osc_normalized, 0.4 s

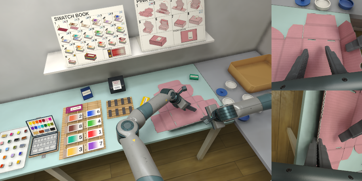R 563 -183 817, 43 0 -90, 90 0 43, 3. L 671 -157 826, -4 -70 -72, -98 -12 18, 48. Base. Camera 118 321 1763, 65 -14 -75, -28 -96 -7

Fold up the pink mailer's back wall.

[-0.001, 0.002, 0.001, 0.000, 0.000, 0.000, 1.00, 0.054, 0.587, 0.088, -0.002, 0.201, 0.014, -0.94, 0.000, 0.000, 0.000]
